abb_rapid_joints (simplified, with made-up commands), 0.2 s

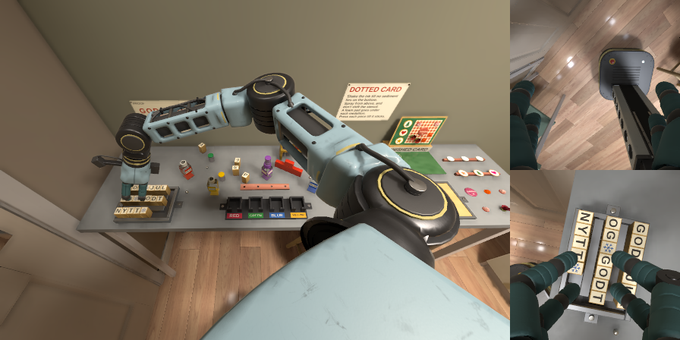R joints 89 26 -102 79 93 -54 85, 583 -41 111, 23 33 -91, 84 -54 2, 31, tips 19 -24 131, 19 23 131, -19 24 131, -19 -24 131. L joints 149 81 -118 141 120 -103 151, 281 259 297, 0 0 -100, 0 -100 0, 112, tips 19 66 131, 19 -66 131, -19 -66 131, -19 66 131. Torso joints 697. Base. Head -46 50. Camera 106 -54 593, 45 -46 -77, -71 -70 0
T_ROB_R: MoveAbsJ [89.4,26.5,-102.0,79.2,92.9,-53.8,84.7], v10, fine, tool0;
T_ROB_R: g_MoveTo 31.3;
T_ROB_R: Set_thumb [18.7,-24.0,131.3];
T_ROB_R: Set_index [18.6,23.5,131.3];
T_ROB_R: Set_middle [-18.6,23.7,131.1];
T_ROB_R: Set_ring [-18.6,-23.9,131.3];
T_ROB_L: MoveAbsJ [149.2,81.2,-117.5,140.9,119.8,-102.9,151.1], v10, fine, tool0;
T_ROB_L: g_MoveTo 111.7;
T_ROB_L: Set_thumb [18.6,66.1,131.1];
T_ROB_L: Set_index [18.6,-66.1,131.0];
T_ROB_L: Set_middle [-18.6,-66.1,131.0];
T_ROB_L: Set_ring [-18.6,66.1,131.0];
Set_torso [697.5];
Set_base [0.0,0.0,0.0];
Set_head [-45.5,50.0];

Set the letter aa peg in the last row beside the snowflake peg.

T_ROB_R: MoveAbsJ [88.7,19.4,-98.7,54.4,103.1,-75.3,35.0], v500, fine, tool0;
T_ROB_R: g_MoveTo 31.4;
T_ROB_R: Set_thumb [18.7,-23.6,131.2];
T_ROB_R: Set_index [18.6,23.6,131.3];
T_ROB_R: Set_middle [-18.6,23.9,131.0];
T_ROB_R: Set_ring [-18.6,-24.0,131.3];
T_ROB_L: MoveAbsJ [149.2,81.2,-117.5,140.9,119.7,-102.9,151.0], v10, fine, tool0;
Set_base [0.3,0.0,0.0];
